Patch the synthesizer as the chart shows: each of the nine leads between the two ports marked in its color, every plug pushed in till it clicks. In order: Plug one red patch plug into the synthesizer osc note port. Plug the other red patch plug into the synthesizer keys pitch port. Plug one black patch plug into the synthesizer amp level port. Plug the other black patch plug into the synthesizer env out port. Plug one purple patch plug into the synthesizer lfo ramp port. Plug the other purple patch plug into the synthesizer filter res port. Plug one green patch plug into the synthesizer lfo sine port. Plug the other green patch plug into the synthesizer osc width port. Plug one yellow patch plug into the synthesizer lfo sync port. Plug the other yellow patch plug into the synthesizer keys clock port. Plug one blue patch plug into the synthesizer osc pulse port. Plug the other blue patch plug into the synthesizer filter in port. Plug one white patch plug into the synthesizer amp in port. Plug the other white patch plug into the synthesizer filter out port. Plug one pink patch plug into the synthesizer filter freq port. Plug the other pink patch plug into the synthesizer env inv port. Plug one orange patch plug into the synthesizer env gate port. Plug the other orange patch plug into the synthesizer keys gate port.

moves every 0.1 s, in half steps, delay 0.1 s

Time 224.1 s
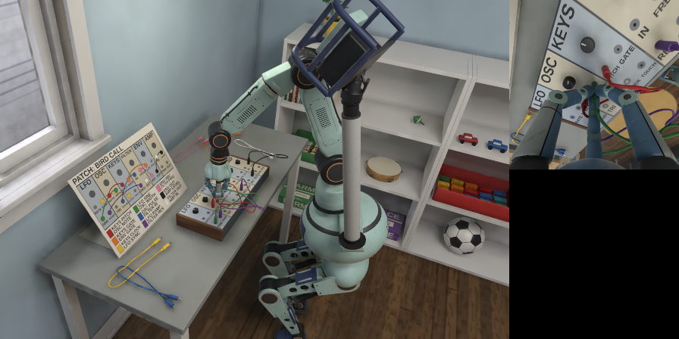C535 R482740543500600500592500461003t500490646i508505647m492505646e546619554

R498508499
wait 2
R498508499m506496497
R498504499t500501498i496498497m502498498
R498494499t500496500i503502499m497501500
R498480499t500493501i506504500m494503501
R500458500t500493501i507504500m494503501
R500442500m495503501
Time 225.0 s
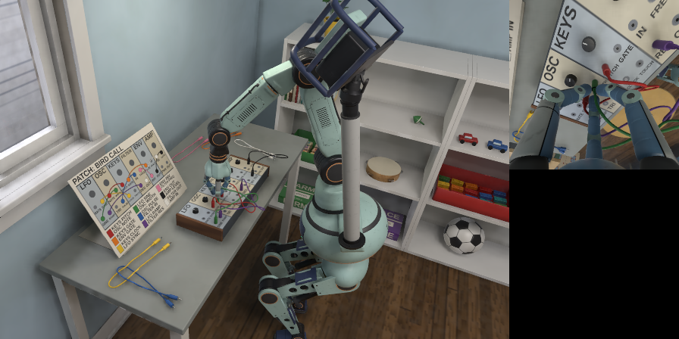C535 R482736543500600500592500461012t500485647i512507646m488507646e547618554

R497444497t500499500i502501500m498501500
R490448489500504500500
R477436477501518503500
R465428465503534503500
R447438446504550506500
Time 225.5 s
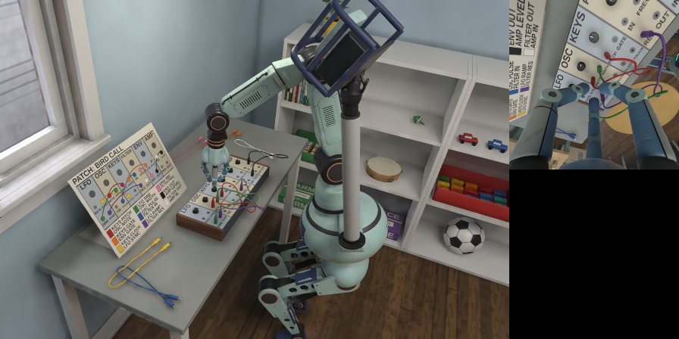C535 R479719540498600501588502452018t500483647i515509646m485508647e554616555

R432456431506562507500
R423478422506570507500
R421494422508576506500
R420500419510580507500
R420504419511580505500
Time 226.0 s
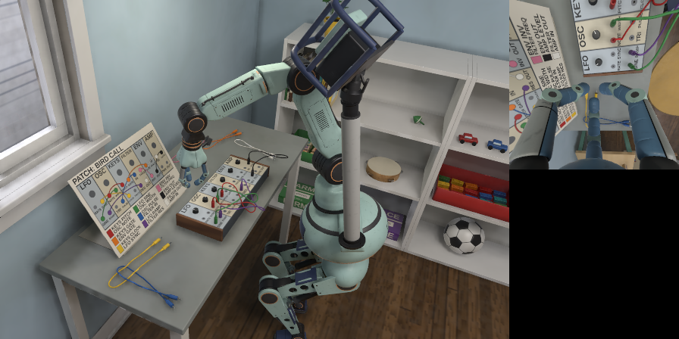C535 R459711521496599510542511410018t500483647i515509646m485508647e541622548

R421514422512580503500
R424528425510580502500
R431556433511576500500
R443580447509572500500
R462596466507562499500
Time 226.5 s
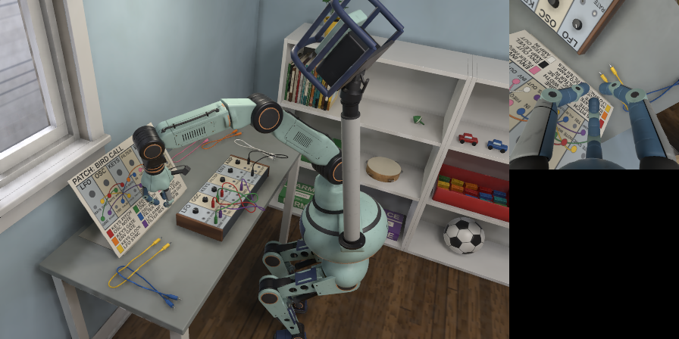C535 R440719502507597521472522407018t500483647i515509646m485508647e515646529

R479598482507548499500
R489582491504530500500
R494566493501518498500
R497540497500508500500
R498524499
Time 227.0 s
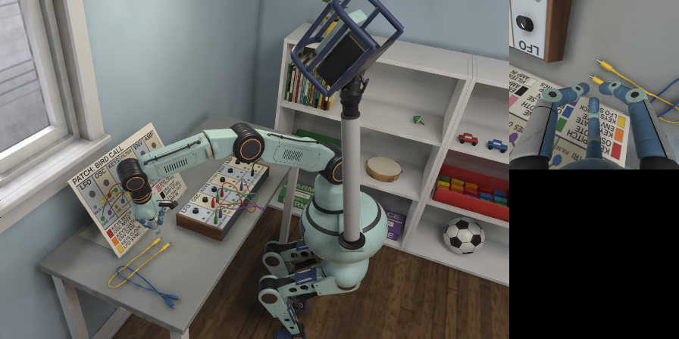C535 R435740498516596522443527422018t500483647i515509646m485508647e503669522

R498512499
hold
R499502502
hold
R500500500
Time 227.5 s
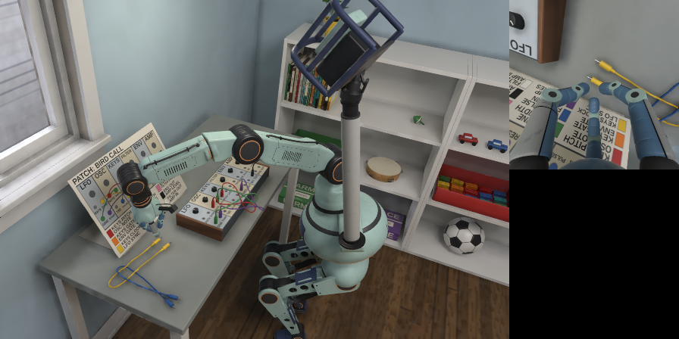C535 R435743498516596522443527422018t500483647i515509646m485508647e502670521

hold
R503502499
R514514493
R525530487
R532544486500498500500
R531548485
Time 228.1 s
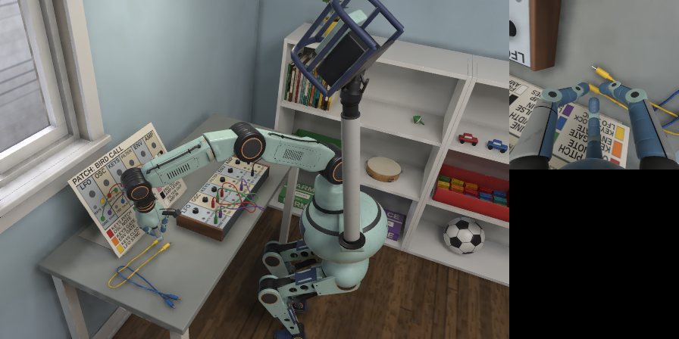C535 R439747496516596522443527422018t500483647i515509646m485508647e504668521

R519546491
R508538497
R503528499
R501516498
R500508500
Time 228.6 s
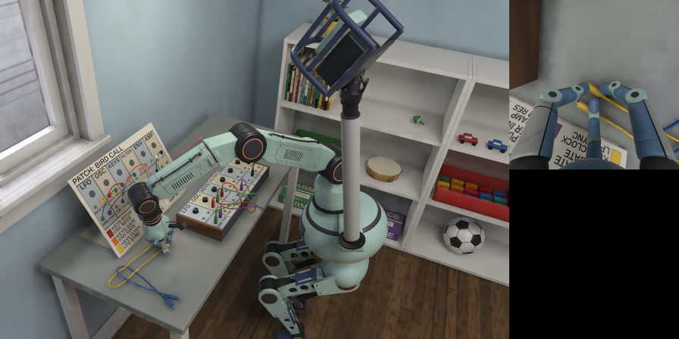C535 R442757494516596522444527422018t500483647i515509646m485508647e504668520

hold
hold
hold
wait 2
R497504501
R499504502
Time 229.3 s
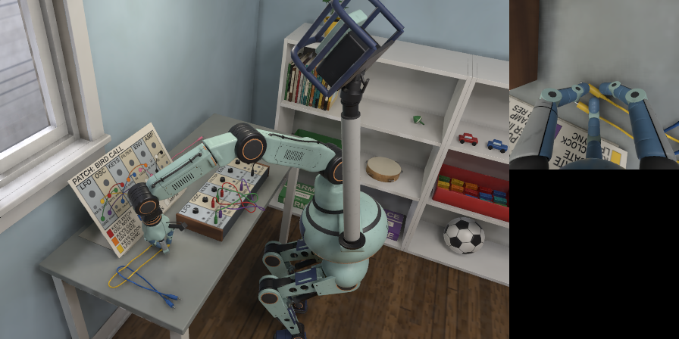C535 R442757494516596522444527422018t500483647i515509646m485508647e504668520

R502504505
hold
R503504503t500499500
hold
hold
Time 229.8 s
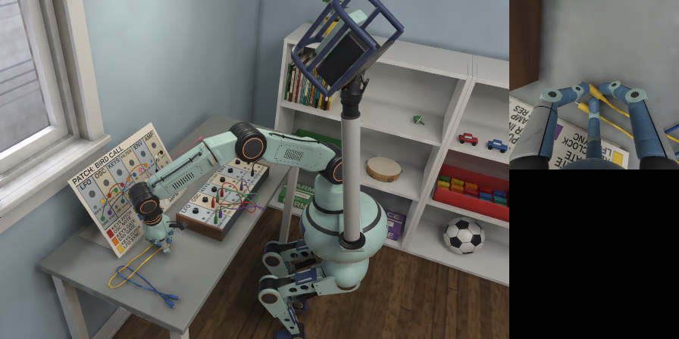C535 R443757495515596522444527422018t500484646i515509646m485508647e504667520

hold
hold
Rt500499501
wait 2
Rt500500501i486492496m514492495
hold
Ri486492494m514492494
